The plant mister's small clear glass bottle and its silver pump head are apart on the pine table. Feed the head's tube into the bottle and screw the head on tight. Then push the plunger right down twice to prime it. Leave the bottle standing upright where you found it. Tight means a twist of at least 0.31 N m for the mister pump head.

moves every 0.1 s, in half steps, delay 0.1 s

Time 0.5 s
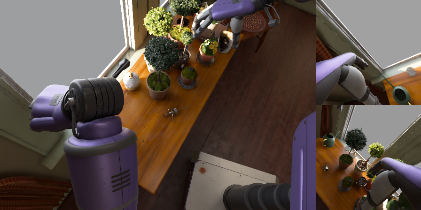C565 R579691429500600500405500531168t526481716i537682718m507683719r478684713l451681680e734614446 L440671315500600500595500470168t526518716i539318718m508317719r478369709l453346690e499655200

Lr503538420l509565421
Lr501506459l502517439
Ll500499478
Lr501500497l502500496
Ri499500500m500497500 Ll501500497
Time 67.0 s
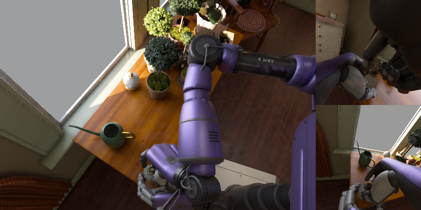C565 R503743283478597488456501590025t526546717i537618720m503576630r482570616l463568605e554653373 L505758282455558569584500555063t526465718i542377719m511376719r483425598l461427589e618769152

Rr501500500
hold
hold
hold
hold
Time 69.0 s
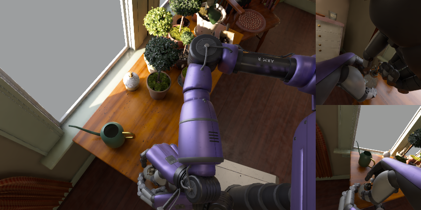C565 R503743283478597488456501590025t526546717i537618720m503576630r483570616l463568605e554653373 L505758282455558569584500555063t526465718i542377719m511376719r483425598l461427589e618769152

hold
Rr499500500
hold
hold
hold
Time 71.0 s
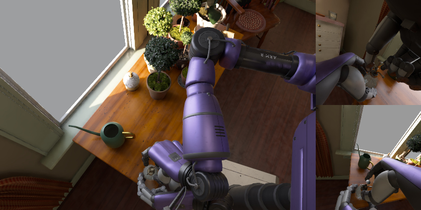C565 R506734284479597488450500586025t526546717i537618720m503576630r482570616l463568605e555647375 L505758282455557569584500555063t526465718i542377719m511376719r483425598l461427589e618769152

R514440501503472495500e517440538
R516454501503464496500
R518468500500458498500
R523478499500454498500
R522484501500452500500e535494579
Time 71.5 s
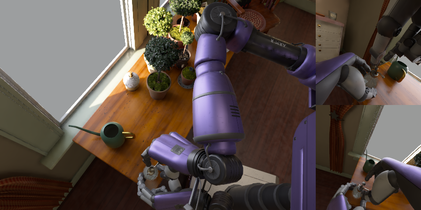C565 R511721283487598486424499565025t526546717i537618720m503575630r482570616l463568605e559630385 L505758282455557569584500555063t526465718i542377719m511376719r483425598l461427589e618769151

R522492501498452500500e540510584
R520502500498456500500e537530579
R516510499498464500500 Lt502467493i498514497
R515516499496474499500r501500500
R511520498496484499500
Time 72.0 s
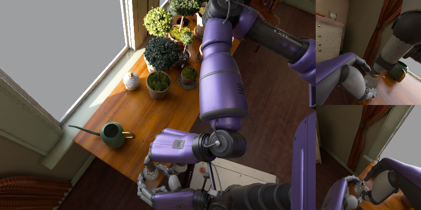C565 R516722283494598483404499529025t526546717i537618720m503575630r482570616l463568605e567629402 L505758282455557569584500555063t526465718i542377719m511376719r483425598l461427589e618768151

R506524499498492502500
R504530499i498500500
R504534499i497501500
R504536499i496501500r499500500
R505534497i495501500
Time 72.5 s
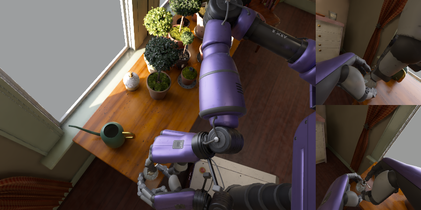C565 R516727283494598482403498524025t526546717i536617719m503575630r483570616l463568605e569634406 L505758282455558569584500555063t526465718i542377719m511376719r483425598l461427589e618768151

R505530497499500496500i494501500e501522504
R507524497i494501500m499501501
Ri493501501
Ri493501501
Ri492501501
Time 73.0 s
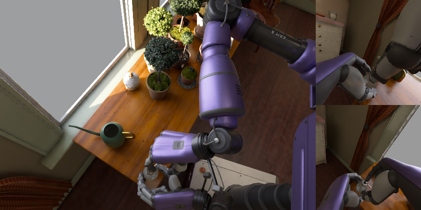C565 R516728283492598481403496524024t526546717i533618719m503574628r482570616l463568605e569635406 L505759282455558568584500555063t526465718i542377719m511376719r483425598l461427589e618768151

R506524499i492500500
Ri492500500m498502502
Rm498502502
hold
Rm498502502
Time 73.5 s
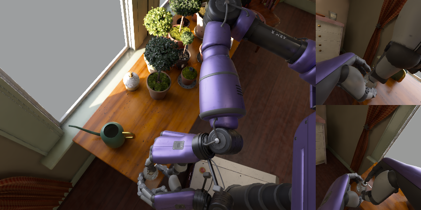C565 R516728283492598481403496523024t526546717i532617719m504574627r482570616l463568605e569635406 L505759282455558568584500555063t526465718i542377719m511376719r483425598l461427589e618768152

hold
Ri492501500
Ri492502501m498502502
hold
Rm498502502
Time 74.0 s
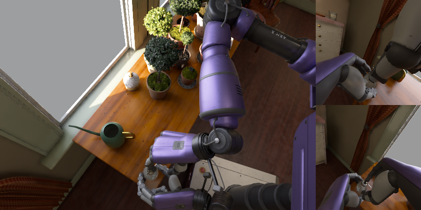C565 R516728283492598481403496523023t526546717i531617720m504573626r482570616l463568605e569635406 L505759282455558568584500555063t526465718i542377719m511376719r483425598l461427589e618768152

hold
Ri492503500
R506524501r501500500
R506518501i492504500m498503504
R506508501m498502502
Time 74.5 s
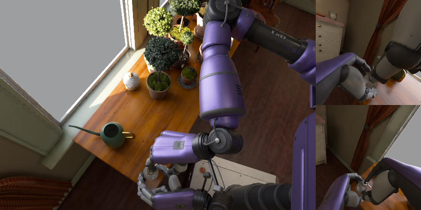C565 R516728283492598481403496523023t526546717i531617720m504572626r483570616l463568605e569635406 L505759282455558568584500555063t526465718i542377719m511376719r483425598l461427589e618768152

R504496501m498503504
R504486501
R504482501m498502502
R504482501e505492507
R502484500e504492503
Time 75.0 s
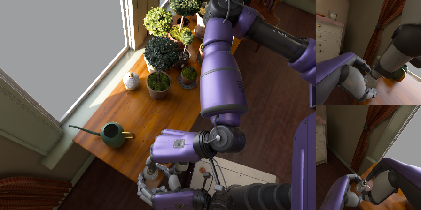C565 R517723283494598481403498523025t526546717i530621720m504572626r483570616l463568605e570633407 L505759282455558568584500555063t526465718i542377719m511376719r483425598l461427589e618768152

R502490500i493499499
R500498500i495495499m499504505
R502508498i504493499m499502503
R502516498i506493499m499504505
R502524498i506492499m499502502r499500500
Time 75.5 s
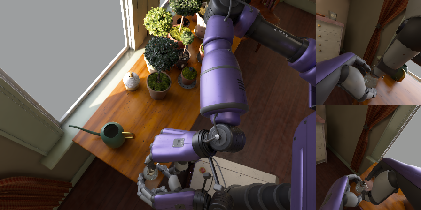C565 R517722283495598481403499524026t526546717i530624720m503572625r483570616l463568605e570631407 L505758282455557569584500555063t526465718i542377719m511376719r483425598l461427589e618769152

R505530497i501493499m499504504
R505532497i499493499m500502502
R505534497i497494499m500502502
R505534497e500524502
R507530497i496495500
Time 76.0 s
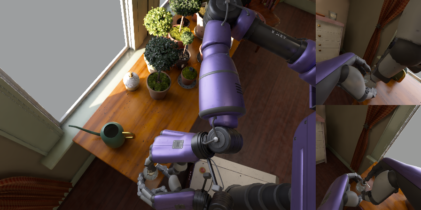C565 R516728283493598482403498524024t526546717i533618719m502573626r482570616l463568605e569635407 L505758282455557569584500555063t526465718i542377719m511376720r483425598l461427589e618769151

R507524497i496496500r499500500
R507524497i495496500m500503504
Ri495496500m500502502
Ri494496500m499503504
Rm499502502
